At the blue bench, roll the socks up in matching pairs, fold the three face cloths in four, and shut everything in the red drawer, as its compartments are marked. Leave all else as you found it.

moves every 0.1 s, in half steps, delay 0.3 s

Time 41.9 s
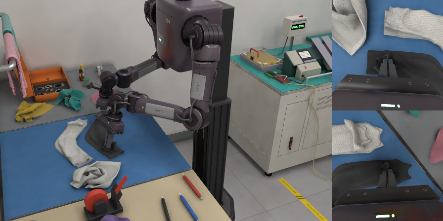C530 R423736639479598504521500598004e500680698 L438735578475594478433500574003e533681552

hold
hold
hold
hold
R501496503500500500506 L503500499500500500510
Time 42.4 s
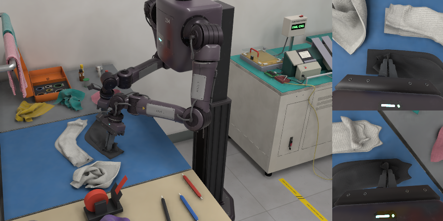C530 R424736639479598504521500598004e500680698 L439736578475594478433500574003e533681552

R502494505500500500516 L505502498500500500515
R504496506 L507502494
R505498509497500501526 L507500494500500500517
R506498512 L508498493
R505498513497500501512 L508498493500500500508
R503500512497500501500 L508500493
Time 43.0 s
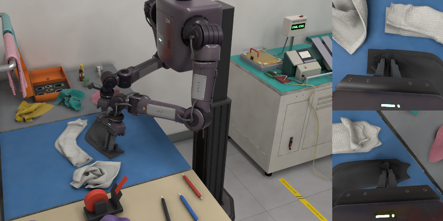C530 R424736640479598504521501598019e502679698 L439737578475594478433500574025e534681552

R505500513497500501510 L508500493499500502508
R505500513 L509498491
R505500513497500501509 L510498494500500500508
R504498511 L510500494
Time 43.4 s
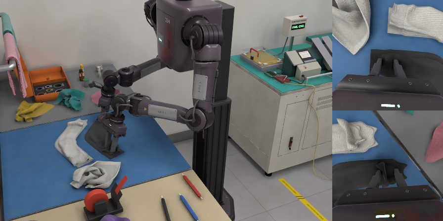C530 R424736643479598501521503598046e508679696 L441737576475594478433500574041e536681551

R504500506 L507498494500500500503
L504494495
R502504501 L504490497
R500504500 L504484497
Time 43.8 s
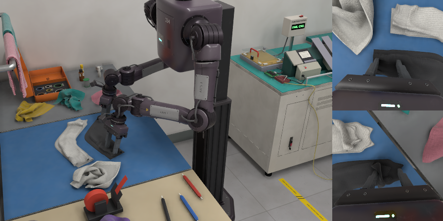C530 R425736646479598500521505598058e512678695 L442737574475594478433500574053e538680550

R502504501 L504478497
L503484499
R502500501 L502494501500500500503e502496492
Le502494490
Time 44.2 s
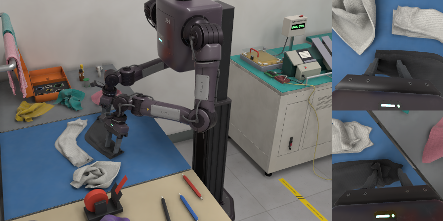C530 R425737646479598500521505598058e512678694 L443734574475594478433499574053e538680549

hold
hold
Le497500496
hold
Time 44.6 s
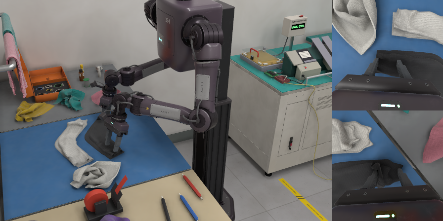C530 R425737646479598500521505598058e512678694 L443733574475594478433500574053e538679547

hold
L505490498
R502502501 L506478496500502500500
L507474494498514504503
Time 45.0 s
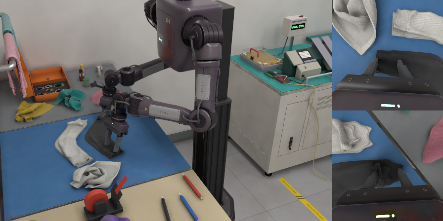C530 R425737646479598500521505598058e512678694 L443733574475594478433500574056e538679546

L509474491498526508500e521494483
L513474482498534508500e534490480
L520472476498536508500e547490485
L524470474498534510503e557490492
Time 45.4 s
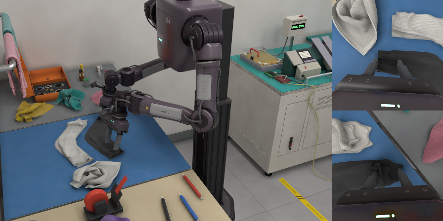C530 R425738646478598500521505598058e512678694 L444728573471593479439499579056e542678544

L526470468498534510500e562490500
L530470465498534508500e562490509
L531470462498534508500e557490511
L532472460498534510500e551486504
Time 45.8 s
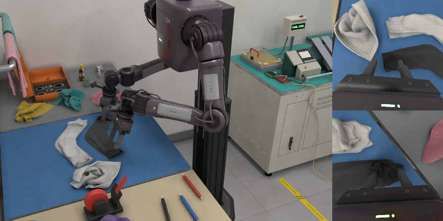C530 R425738646479598500521505598058e512678694 L448722567460591487462496593059e554676542

L534474461498534510500e545480490
L535474463498534508500e537472473
L534474465497534507500e535464463
L531476468497534507500e533462463
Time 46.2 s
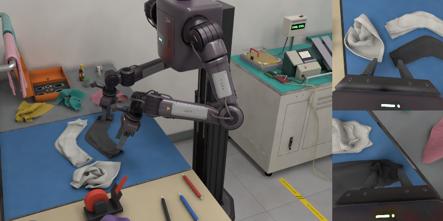C530 R425738646479598500521505598058e512678694 L455716558452587498488496599059e566672542

L527478471498534508500
L522480477498534510500
L518484484498534510500
L511490492499522506500
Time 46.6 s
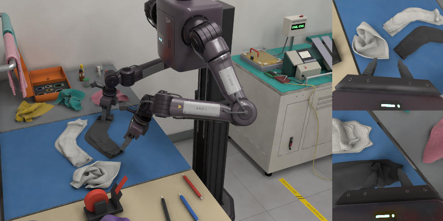C530 R425738646478598500521505598057e512678694 L461711551448585508512498599059e572666536

hold
hold
hold
hold
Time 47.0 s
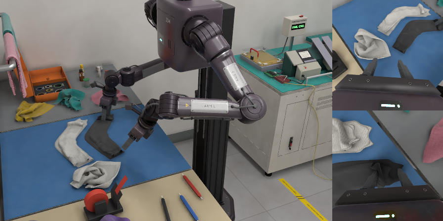C530 R425738646478598500521505598057e512678694 L465708547446582520534500594059e577659531

hold
hold
R501500503 L501500503
hold
L501500503
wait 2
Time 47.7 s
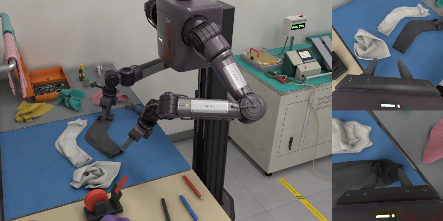C530 R425738646478598500521505598058e512678694 L465708547445581520534500594059e577659531

R500500500497500501495
R501500498497500501489
R501498494497500501500
R499498493497500501488
R499500493497500501500
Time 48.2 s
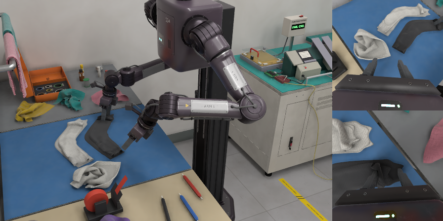C530 R425738646478598499521506598052e513678693 L465708547445581520534500594059e577660531

R498500495497500501494
R498500495
R501500494497500501491
R499500493493500501500
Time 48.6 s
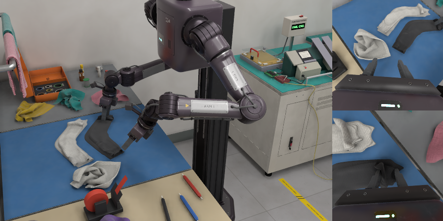C530 R425738644478597497521507597034e514678692 L465708547446582520534500594059e577660531

R499500493490500502496
R501498494490498502500
R501498494490498502493
R498500495490500502500
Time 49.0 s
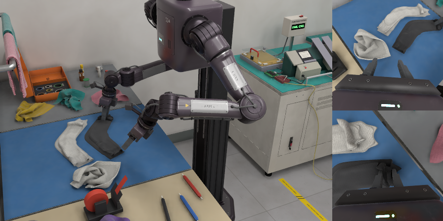C530 R424738642477597493521512597021e517678686 L465708547446582520534500594059e577660531

R497500496490502502500e519494465
Re508498493
R500500500497500501500e497502516
Re493502525
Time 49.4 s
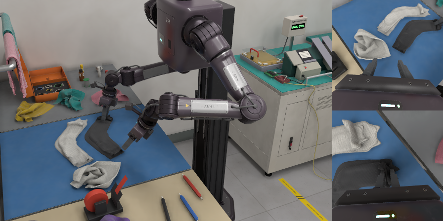C530 R424737641476596486521519596014e523677677 L465708547445581520534500594059e577659531

R501500503500500500495e492500523
R500500500496500500500e502498501
R501500498492500503495e512498479
R501500498493500501500
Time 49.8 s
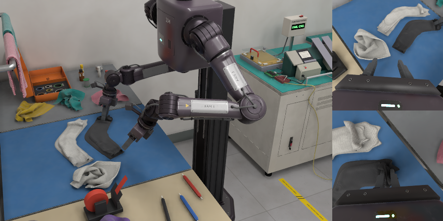C530 R424737640475596485521520596014e521677682 L465708547445581520534500594059e577659531

hold
hold
R501500503499500502495
R501500503499500502495
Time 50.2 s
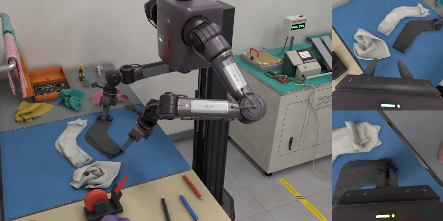C530 R424737640475595481521524595009e523677677 L465708547445581520534500594059e577660531

hold
hold
hold
hold
hold
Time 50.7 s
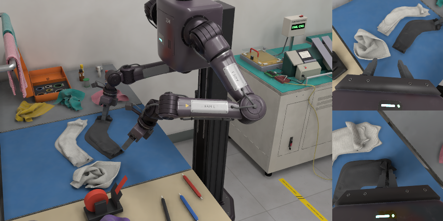C530 R424737640474595481520524595006e524677678 L465708547445581520534500594059e577660531

L501496503
R502502501e494492508 L501490503e498492499
Re491484509 L501480503e497482501
Re491474505 L501474503e497474501
Re493470501 L501468503e498468499
Re493468501 L501466503e498466499
Re491470500 L501466503e498468499
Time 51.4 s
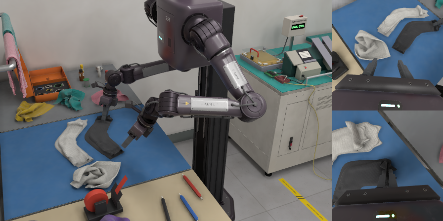C530 R424737640474595481520524595006e523675679 L465705547446582520534500594059e577658531

R501500503e491474500 L501470503e497472501
Re494480499 L502478501e498478499
L502486501e498486499
hold
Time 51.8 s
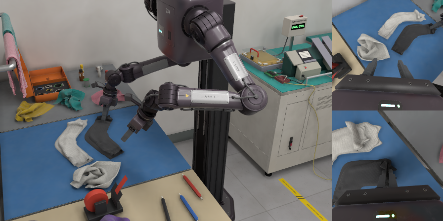C530 R424737640474595481520524595006e522667680 L465697548446582520534500594059e577649531

hold
hold
hold
R498494499515498496500
R499488497530498492500
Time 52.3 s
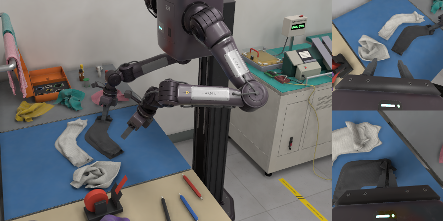C530 R424737640474595481520524595006e521665680 L465696547446582520534500594059e577647531

R499486497535500492500
R502484496535500492500
R502486496537500493500
R502488496537500493500
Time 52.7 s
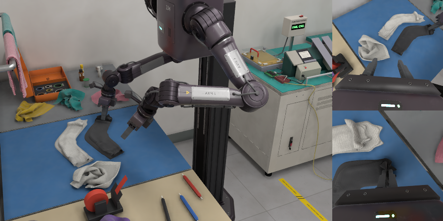C530 R424736639479598498521506598006e507667692 L465696547445581520534500594059e577647531

R500490496535500492500
R502492492532500493500
R501492489532500493500
R500492491532500493500
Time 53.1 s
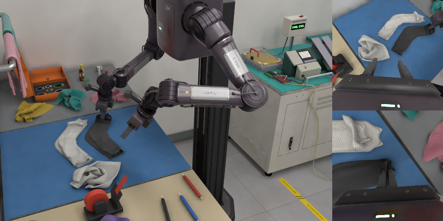C530 R423733638484595525520478595006e482667698 L465696547446582520534500594059e577647531

R498494490530500492500
R498496490530500492500
R499498488530500492500
R499500488528500493500
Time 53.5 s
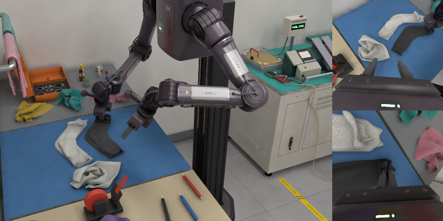C530 R423732636489587548519454587006e468666689 L465696547446582520534500594059e577647531

R501504489527500495500
R501508489527500495500
R499508493525500494500
R498504495522500495500e499494442
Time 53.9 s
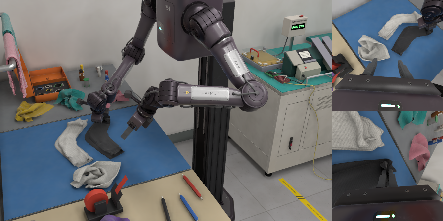C530 R423732633493574566516435574006e462665675 L465696547446582520534500594059e577647531

R501502498514500498500
hold
hold
hold
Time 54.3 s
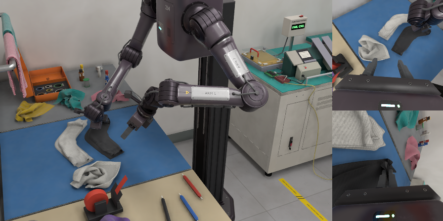C530 R422734631495563578514423563006e461663664 L465696547446582520534500594059e577647531

R497500492
R496500480
R497498479
R497498483500498500510
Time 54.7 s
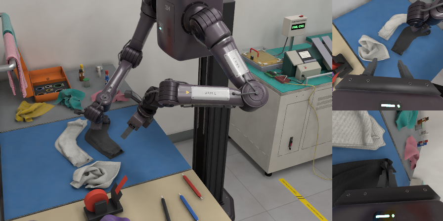C530 R422734631495563578514423563006e461663663 L465695548445582520534500594059e577647531

R499498493500500500504
R502496501500500500508
R501496507
R501496507
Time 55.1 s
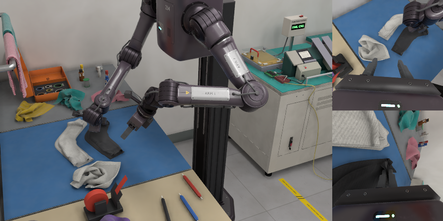C530 R421734627495563578514423563006e460662659 L465696547445581520534500594059e577647531

R502496505500500500505
R502496505500500500508
R502496505
R501496503498500499500
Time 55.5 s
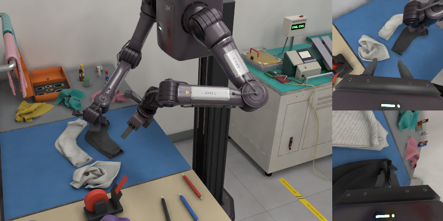C530 R421733627495563578514423563018e460662660 L465696547446581520534500594059e577647531

R499494497496500500500
R499494488495500502500
R497492479493500501500
R495490473493500501503
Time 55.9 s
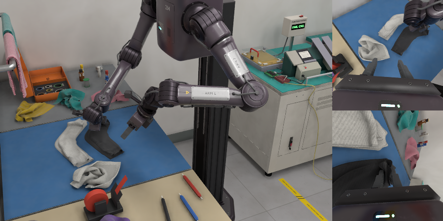C530 R421732627495564577514424564022e460662661 L465696547445581520534500594059e577647531

R496490476492500503500
R497490483490500502509
R499488493480500504500
R500486500471500506514
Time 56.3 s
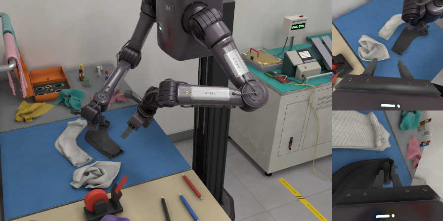C530 R420731622494568573515428568022e460662658 L465696547446581520534500594059e577647531

R500484504468500507500
R502480505468500507507
R504478506466500506500
R503480508466500506506
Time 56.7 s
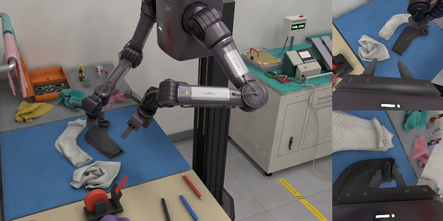C530 R420728620491580559517443580037e462664668 L465695547445581520534500594059e577647531

R502484510468500507500
R501488512468500507504
R503494512468500507500
R504498515470500508504
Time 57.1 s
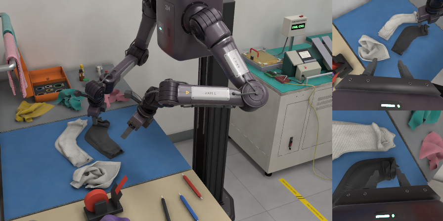C530 R420723621486592537519466592050e469667682 L465696547445581520534500594059e577647531

R504498520471500506500
R506498520469500505504
R508498521468500507500
R507496523470500508504
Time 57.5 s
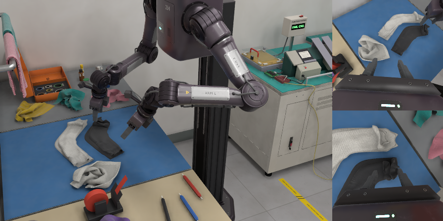C530 R421722625482597514520490597058e482668691 L465696547445581520534500594059e577647531

R505496522470500508500
R503498521472500507500
R503500517485500504500e560492466
R501500507495500502500e506498505
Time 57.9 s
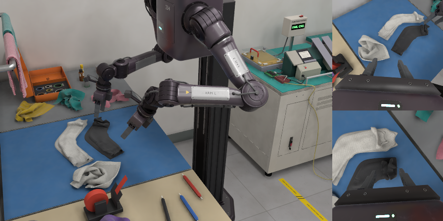C530 R422722629477597490520515597066e507668689 L465695547445581520534500594059e577647531

Re485500522
R498500504498502499504e488500516
R500496504488500503500e519496483
R503496508478500505500
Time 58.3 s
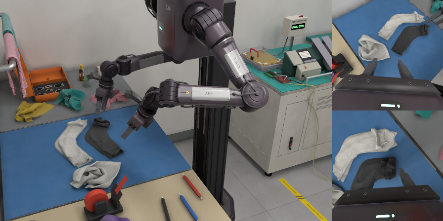C530 R422722631475595483520523595066e513667687 L465696547446582520534500594059e577647531

R507498508483500503500
R505498504493500501500
hold
hold
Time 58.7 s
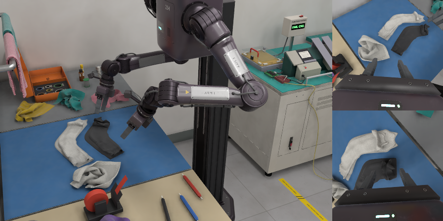C530 R423721632473592472520533592070e520665679 L465695547445581520534500594059e577647531

hold
hold
hold
R503512504500500500496
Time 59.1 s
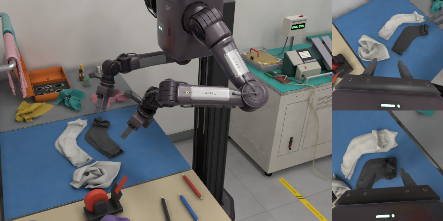C530 R422721632473592472519534592070e521665678 L465696547446582520534500594059e577647531

R502526505
R504532506502500501500
R504534506
R501532503
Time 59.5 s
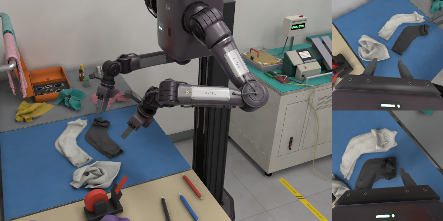C530 R423724632473592472519534592070e520665679 L465696547445581520534500594059e577647531

R500528500497500501496
R500526500
R500522500498500499496
R500516500500500500500
